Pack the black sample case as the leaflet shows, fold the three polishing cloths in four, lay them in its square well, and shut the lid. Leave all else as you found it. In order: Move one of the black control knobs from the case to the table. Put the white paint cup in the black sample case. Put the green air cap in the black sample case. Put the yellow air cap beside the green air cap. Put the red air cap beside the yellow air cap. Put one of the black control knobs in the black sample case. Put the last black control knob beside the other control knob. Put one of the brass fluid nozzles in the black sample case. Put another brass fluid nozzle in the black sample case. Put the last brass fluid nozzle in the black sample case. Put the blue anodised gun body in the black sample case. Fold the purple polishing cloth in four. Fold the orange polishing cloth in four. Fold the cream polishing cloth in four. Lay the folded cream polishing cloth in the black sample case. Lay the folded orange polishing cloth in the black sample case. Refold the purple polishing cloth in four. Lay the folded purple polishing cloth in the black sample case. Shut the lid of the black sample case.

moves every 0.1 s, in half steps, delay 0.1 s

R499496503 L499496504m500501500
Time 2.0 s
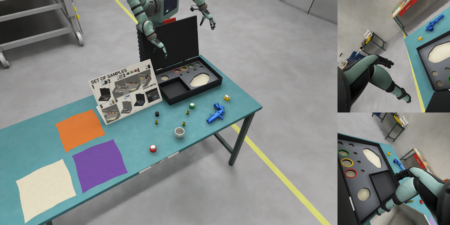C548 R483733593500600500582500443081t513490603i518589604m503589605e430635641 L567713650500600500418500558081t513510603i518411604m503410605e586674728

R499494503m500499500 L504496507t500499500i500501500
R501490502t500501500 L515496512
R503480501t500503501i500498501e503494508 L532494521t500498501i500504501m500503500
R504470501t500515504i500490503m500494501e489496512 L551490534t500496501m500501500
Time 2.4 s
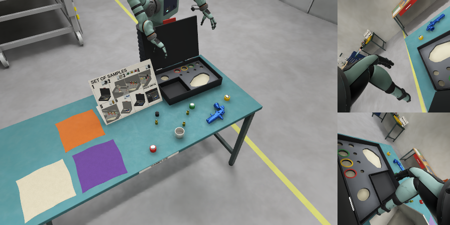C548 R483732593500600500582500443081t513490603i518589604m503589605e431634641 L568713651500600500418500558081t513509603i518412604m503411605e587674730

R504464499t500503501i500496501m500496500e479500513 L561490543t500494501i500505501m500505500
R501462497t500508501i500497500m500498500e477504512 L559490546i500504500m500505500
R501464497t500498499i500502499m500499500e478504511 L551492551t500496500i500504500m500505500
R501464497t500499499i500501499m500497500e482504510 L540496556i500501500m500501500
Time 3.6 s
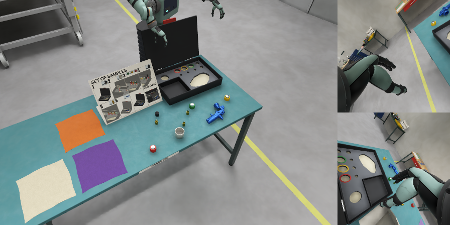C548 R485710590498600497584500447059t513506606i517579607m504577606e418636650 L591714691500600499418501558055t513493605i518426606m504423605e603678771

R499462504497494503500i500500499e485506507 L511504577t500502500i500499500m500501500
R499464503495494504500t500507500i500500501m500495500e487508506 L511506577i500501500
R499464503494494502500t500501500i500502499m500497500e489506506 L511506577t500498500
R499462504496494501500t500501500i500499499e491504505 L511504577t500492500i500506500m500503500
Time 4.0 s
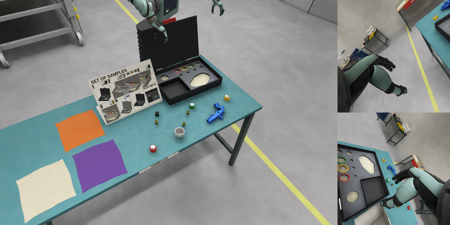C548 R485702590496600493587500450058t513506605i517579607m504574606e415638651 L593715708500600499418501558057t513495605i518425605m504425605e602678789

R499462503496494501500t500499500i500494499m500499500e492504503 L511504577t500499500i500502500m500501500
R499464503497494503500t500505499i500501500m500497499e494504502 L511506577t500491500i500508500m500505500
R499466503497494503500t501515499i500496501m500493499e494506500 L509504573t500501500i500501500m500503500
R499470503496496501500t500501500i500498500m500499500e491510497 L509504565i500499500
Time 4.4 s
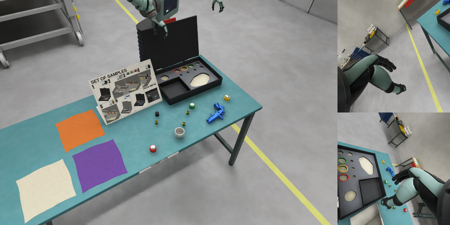C548 R485695591495599490589500455053t513509605i517577606m504571605e413639652 L596717725500600500418500558046t513489605i518432605m504428605e594677809

R499474503496496501500i500498499m500501500e488510496 L508504556e456504563
R498478501e492510494 L506502542i500499500e471524545
R500484500498498501500i500498499e494508496 L504500530e482522529
Ri500497500e497504497 Le492512513
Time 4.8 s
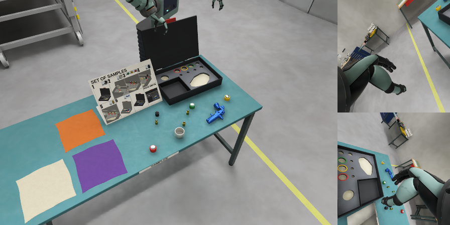C548 R485690591494599488590500457051t513509605i517574605m504571605e411641652 L597718736500600500418500558050t513492605i518429605m504429605e585677823

L501498504
hold
hold
hold
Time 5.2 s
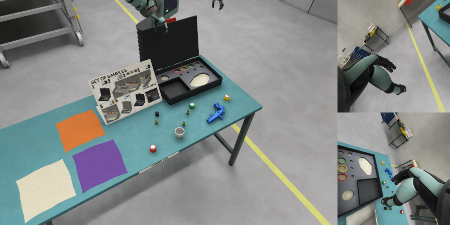C548 R485689590494599487590500457050t513508605i517571605m504571605e410641651 L597718737500600500418500558050t513492605i518429605m504429605e583678825

hold
R497494505 L497496503
L497494503e501506502
hold
R498496501
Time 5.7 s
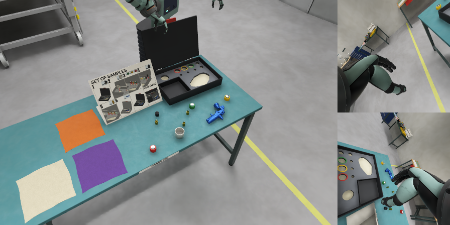C548 R485689591494599487590500457050t513508605i517571605m504571605e410641652 L597718737500600500418500558050t513492605i518429605m504429605e583679825

hold
hold
B500503496
B499512485
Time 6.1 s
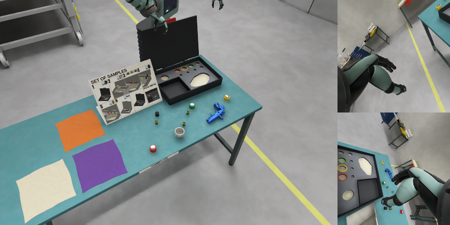C548 R485689591494599487590500457050t513508605i517571605m504571605e410641652 L597718737500600500418500558050t513492605i518429605m504429605e584679825

B497523470
B496534456
B496544445
B496550437
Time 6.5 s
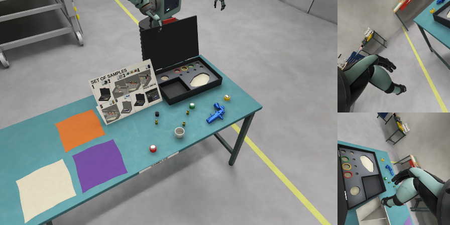C548 R475689601493599488585500448050t513508605i517571605m504571605e408641667 L602717734500600501425500566050t513492605i518429605m504429605e595679825

B496553433
B495553433
B496550437
B497543446
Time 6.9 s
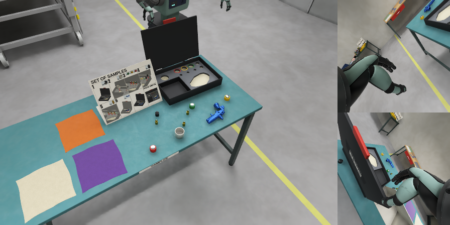C548 R462689627491599489573500431050t513508605i517571605m504571605e409641703 L614718732500600500440500580050t513492605i518429605m504429605e625679820

B497534457
R494502494 B497523471
B498511486
hold
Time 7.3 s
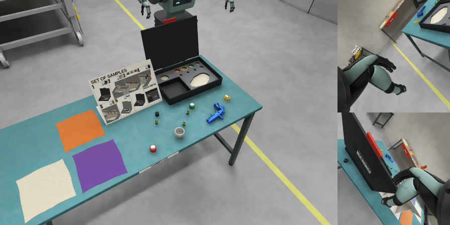C548 R458688642489599490565500424050t513508605i517571605m504571605e414641727 L620718728500600500449500586050t513492605i518429605m504429605e643679813

hold
hold
hold
hold
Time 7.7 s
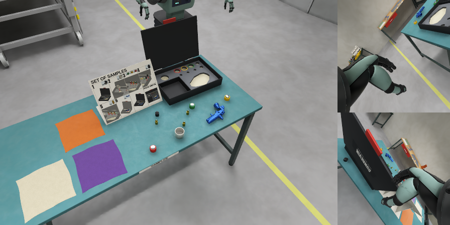C548 R455689641490599491564500423050t513508605i517571605m504571605e414641728 L619718727500600500450500587050t513492605i518429605m504429605e644679813

hold
hold
hold
hold
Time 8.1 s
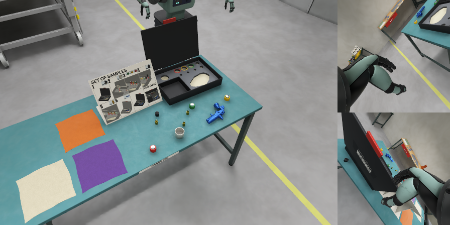C548 R457689642489599491564500423050t513508605i517571605m504571605e414641728 L620718727500600500450500587050t513492605i518429605m504429605e644679813

R497510505498496501500
R502524512496492501500e486514503
R504544520495486504500e478524503
R506566525493480504500e481522506
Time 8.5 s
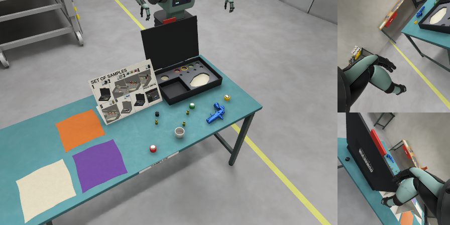C548 R456693643489599488568499426050t513508605i517571605m504571605e412643729 L619718727500600500450500587050t513492605i518429605m504429605e644679813

R504576526493478504500e487518506
R504576526494478506500e491514503
R505576528494476506500
R505576528491476505500
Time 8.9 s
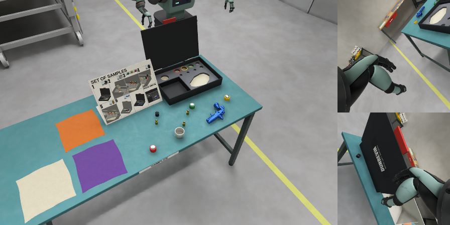C548 R458711648487597481579498439050t513508605i517571605m504571605e409647730 L619718727500600500450500587050t513492605i518429605m504429605e644679813

R505576528491478505500
R505576528494478506500
R505576528494478506500
R505576528493478504500
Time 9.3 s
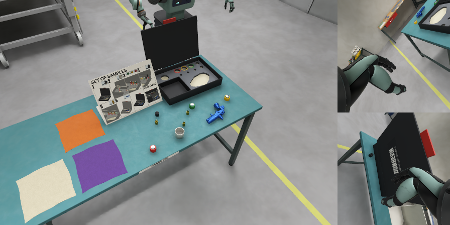C548 R459729654488595473589498454050t513508605i517571605m504571605e408649727 L619718727500600500450500587050t513492605i518429605m504429605e644679813

R504576526493476504500
R506572525494478506500
R504552520495484504500
R504532513496490501500
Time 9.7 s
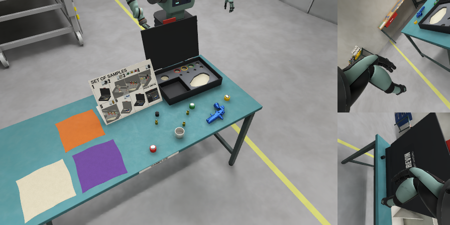C548 R460744658489593466595499469050t513508605i517571605m504571605e412647715 L619718727500600500450500587050t513492605i518429605m504429605e644679813

R501512508
hold
hold
hold
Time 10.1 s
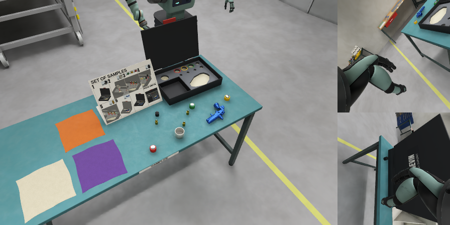C548 R460748660491593464596499473050t513508605i517571605m504571605e414647710 L619718727500600500450500587050t513492605i518429605m504429605e644679813

hold
R504500499500498500500
R514502497497494499500
R525504494494492496500
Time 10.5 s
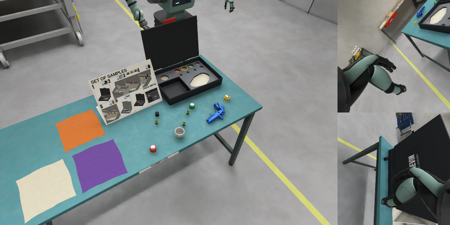C548 R461749660491593464597499474050t513508605i517571605m504571605e413647710 L619718727500600500450500587050t513492605i518429605m504429605e644679813

R539508491492488494500e494526470
R549512490487486494500e488538464
R557514487485486492500e484550459
R561516486483486493500e484560457
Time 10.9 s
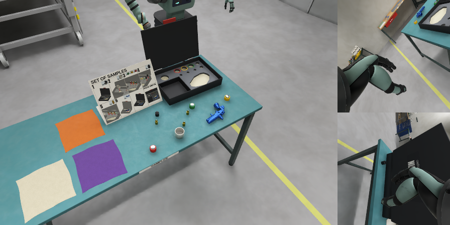C548 R469751658498591458598494482050t513508605i517571605m504571605e412653703 L619718727500600500450500587050t513492605i518429605m504429605e644679813

R561520488484486495500e484572459
R560522491485490499500
R555524494486492503500
R547526501489492506500
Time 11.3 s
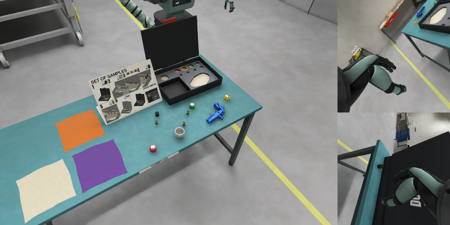C548 R485756654505584446599490493050t513508605i517571605m504571605e409668694 L619718727500600500450500587050t513492605i518429605m504429605e644679813

R541528510494492508500e487594485
R535528518499490511500e488596496
R529526524504486511500e491588503
R524522528505484509500e493580511
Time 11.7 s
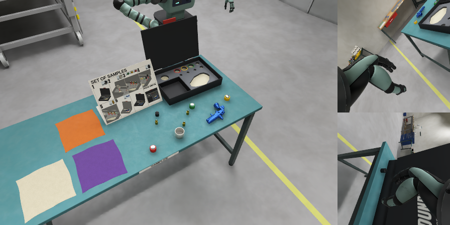C548 R494763656503583444600497501050t513508605i517571605m504571605e406689690 L619718727500600500450500587050t513492605i518429605m504429605e644679813

R521516531508482506500e495572516
R519512532508482504500e499560515
R518508528507484502500e499552515
R513502521506486500500e500538513
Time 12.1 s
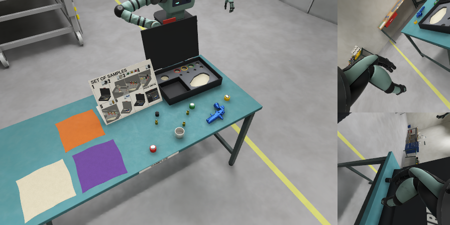C548 R498768663507586450599500514050t513508605i517571605m504571605e405705693 L619718727500600500450500587050t513492605i518429605m504429605e644679813

R507500515504490501500e499522509
R503500509e499512504
R501498504500498500500e499504503
hold
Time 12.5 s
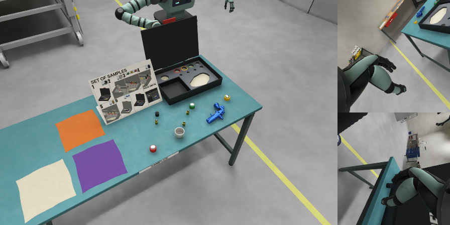C548 R500768665509587452598500520050t513508605i517571605m504571605e405711695 L619718727500600500450500587050t513492605i518429605m504429605e644679813

hold
hold
R504500499
R513504494
R525510487
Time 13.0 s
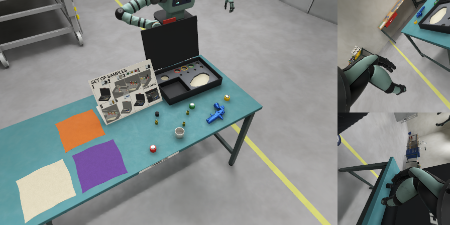C548 R500768665509588453598500520050t513508605i517571605m504571605e405712695 L619718727500600500450500587050t513492605i518429605m504429605e644679813

R536516482
R541520478
R541520478
R540518480
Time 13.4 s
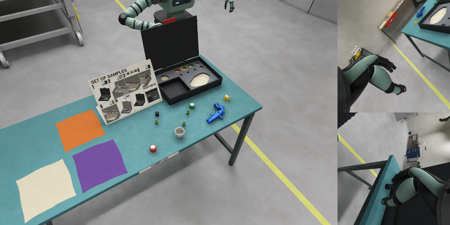C548 R508773661509588453598500520050t513508605i517571605m504571605e412721691 L619718727500600500450500587050t513492605i518429605m504429605e644679813

R540518480
R540518480
R540518480t500499500
R539522479499502498500t500504500i500497500m500499500
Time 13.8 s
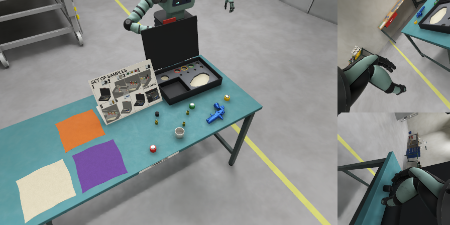C548 R517778656509588453598500520050t513508605i517571605m504571605e421730687 L619718727500600500450500587050t513492605i518429605m504429605e644679813

R535524478t500501500i500498500m500498501
R530526475t500505500i500496500m500498500
R526528477t500510499i500493500m500496500
R518522484t500501500i500499500m500499500
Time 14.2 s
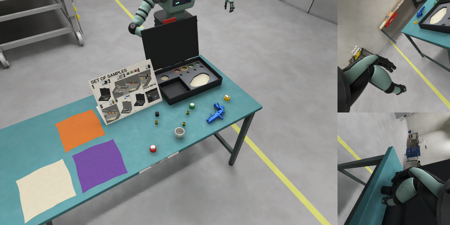C548 R526784650509588453598500519046t513510605i517569605m504570605e429736684 L619718727500600500450500587050t513492605i518429605m504429605e644679813

R510512491t500496500i500502500
R504502494
Rt500497500
hold
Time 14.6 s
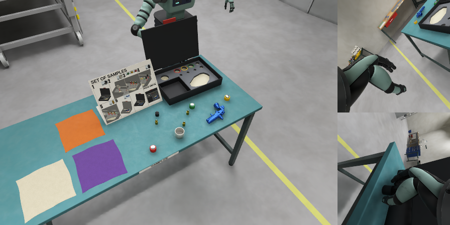C548 R529788647509588453598500519044t513511605i517568605m504568605e433738683 L619718727500600500450500587050t513492605i518429605m504429605e644679813

hold
Rt500505500i500495500m500495500
R499498503
Rt500505500i500495500m500495500
Rt500505500i500495500m500495500
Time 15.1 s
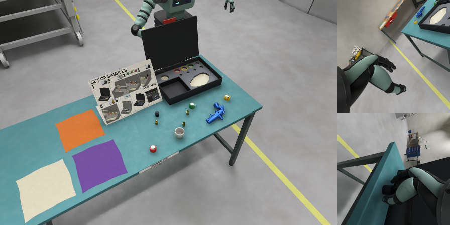C548 R529788647509587452598500519037t513514605i517564605m504564605e433738683 L619718727500600500450500587050t513492605i518429605m504429605e644679813

Rt500505500i500495500m500495500
Rt500505500i500494500m500495500
Rt500505500i500494500m500495500
Rt500505500i500494500m500495500
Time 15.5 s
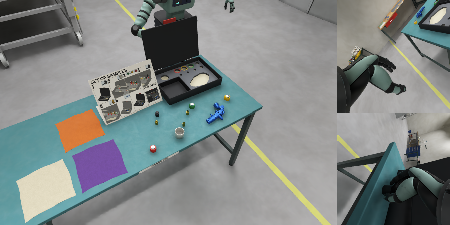C548 R529788647510587452598500519026t513520605i517557606m504558605e433738683 L619718727500600500450500587050t513492605i518429605m504429605e644679813

Rt500505500i500494500m500495500
Rt500502499i500498499m500499499
Rt500507498i500496499m500499499
Rt501513496i500493497m500497498
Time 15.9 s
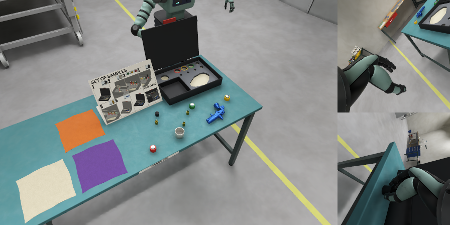C548 R529788647509587452598500519022t513521605i517554606m504555605e433738683 L619718727500600500450500587050t513492605i518429605m504429605e644679813

Rt501515496i500491498m500496499
Ri500491497
Rm500495498
hold
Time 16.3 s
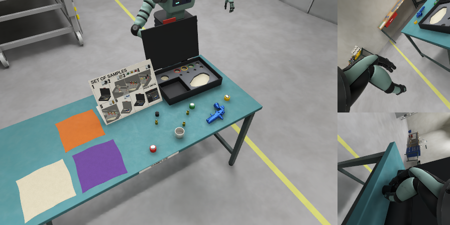C548 R529788647510587452598500519019t513523604i518554605m504556605e433738683 L619718727500600500450500587050t513492605i518429605m504429605e644679813

hold
R497490503
R494480506
R488468515
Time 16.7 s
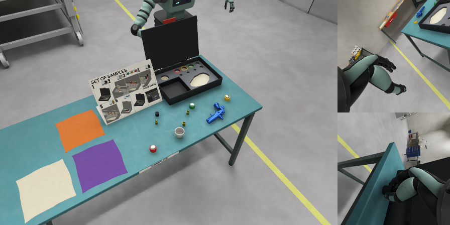C548 R529787648510587452598500519019t513522604i518553605m503555605e433738683 L619718727500600500450500587050t513492605i518429605m504429605e644679813

R482460521
R473460526
R465464528e462480513
R461466530
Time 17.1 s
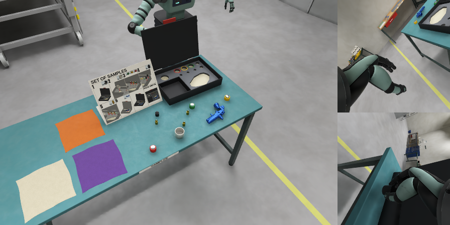C548 R525779651510587452598500519019t513522604i518553605m503555605e428734684 L619718727500600500450500587050t513492605i518429605m504429605e644679813

R463468529
R463468527
R461468530
R461468530
